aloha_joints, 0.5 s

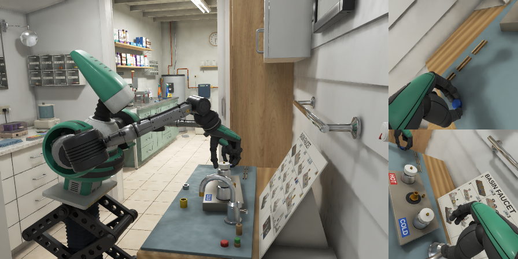R joints 121 53 -86 89 104 -69 -7, 605 -177 192, 1 2 -100, 71 70 2, 52, tips 15 13 125, 24 80 126, 6 80 125, -10 41 64, -22 40 58. L joints 79 82 -64 103 81 -53 8, 575 380 25, 4 0 -100, -97 24 -4, 17, tips 15 -28 125, 24 -60 126, 6 -61 125, -10 -40 66, -22 -39 59. Torso joints 144. Base. Camera 713 -1161 470, -20 96 -17, 98 20 -2
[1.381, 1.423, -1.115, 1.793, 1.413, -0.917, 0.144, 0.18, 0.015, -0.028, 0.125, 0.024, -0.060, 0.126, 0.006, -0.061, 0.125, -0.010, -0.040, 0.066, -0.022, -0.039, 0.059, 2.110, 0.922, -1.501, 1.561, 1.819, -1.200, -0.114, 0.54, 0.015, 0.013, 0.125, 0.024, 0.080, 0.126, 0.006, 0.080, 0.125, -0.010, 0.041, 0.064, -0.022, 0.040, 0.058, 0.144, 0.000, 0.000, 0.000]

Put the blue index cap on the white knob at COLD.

[1.463, 1.331, -1.057, 1.871, 1.334, -1.089, 0.306, 0.00, 0.016, -0.045, 0.121, 0.022, -0.056, 0.123, 0.006, -0.053, 0.123, -0.010, -0.040, 0.061, -0.020, -0.040, 0.055, 2.017, 0.921, -1.422, 1.152, 2.076, -1.471, -0.863, 0.54, 0.015, 0.013, 0.125, 0.024, 0.081, 0.126, 0.007, 0.080, 0.125, -0.010, 0.041, 0.066, -0.021, 0.039, 0.058, 0.144, 0.000, 0.000, 0.000]
